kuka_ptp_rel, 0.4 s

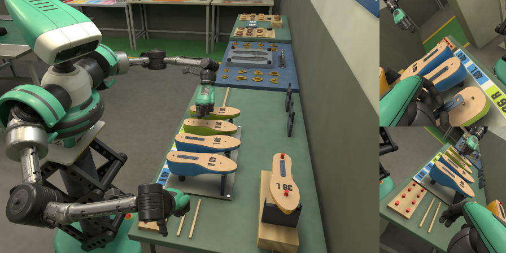R joints 64 53 -31 71 98 -103 -74, 525 -353 176, 2 1 -100, 4 100 1, 58, tips 15 10 124, 24 83 125, 6 83 125, -10 40 66, -21 39 60. L joints 78 56 -63 92 110 -80 -57, 500 199 155, -1 1 -100, 0 100 1, 4, tips 18 -33 106, 18 -60 108, 7 -45 62, -10 -43 56, -22 -42 50. Torso joints 233. Base. Camera 705 -805 802, -21 80 -56, 97 23 -3

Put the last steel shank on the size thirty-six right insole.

R: PTP_REL {A1 0.00, A2 -0.01, A3 0.00, A4 -0.11, A5 0.00, A6 -0.01, A7 -0.10}
L: PTP_REL {A1 -0.67, A2 -0.14, A3 -0.17, A4 0.10, A5 -0.40, A6 0.67, A7 -0.18}
L: GRIP(0.0)
